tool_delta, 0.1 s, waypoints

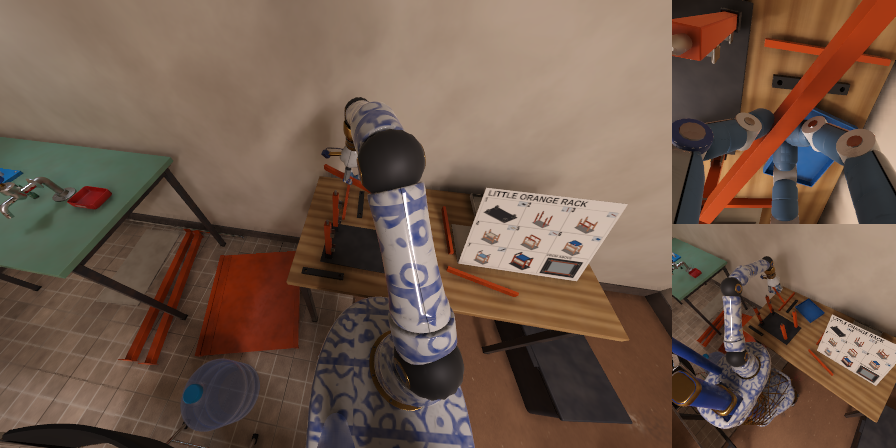R 58 554 601, 0 99 11, 48 -9 87, 5, tips 0 -16 145, 2 6 144, -8 5 142. Base. Camera 1556, 0 81 58, 100 0 0

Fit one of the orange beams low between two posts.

R438502577505497486520t500528482i473480471m526483476 B500500500
